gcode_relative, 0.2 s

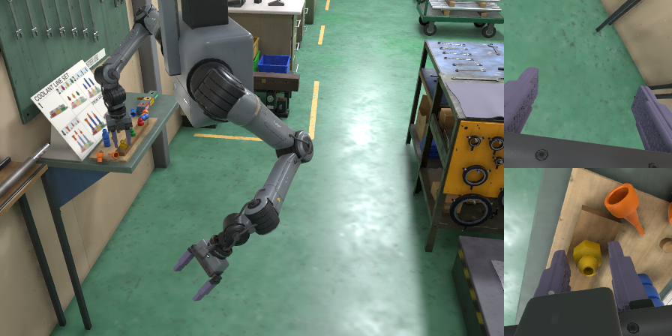R 255 -429 849, 0 0 -100, 100 0 0, 41. L 196 379 818, 66 -7 -74, 26 -91 32, 94. Base. Camera 367 1333 1791, -30 -79 -53, -93 36 -1

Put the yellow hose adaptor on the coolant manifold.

T1 G91 G1 X0.4 Y0.6 Z-3.0 A0.0 B0.2 C0.0 S41.0
